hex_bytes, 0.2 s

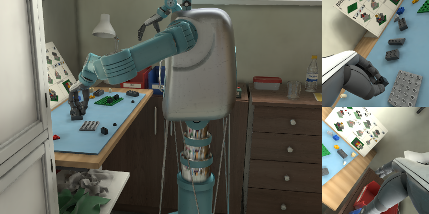R -54 273 2139, 0 100 0, -99 0 17, 96, tips 15 -12 123, 21 106 124, 4 106 125. L -318 471 1493, 1 100 -1, 83 -1 -56, 10, tips 15 -34 124, 21 -59 125, 4 -59 125. Base. Camera 557, 0 29 96, 100 0 0

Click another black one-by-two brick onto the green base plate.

800800800800800800000800800800800800800800800800A896967D68167FC783FFF800800800800800800800800800800800800
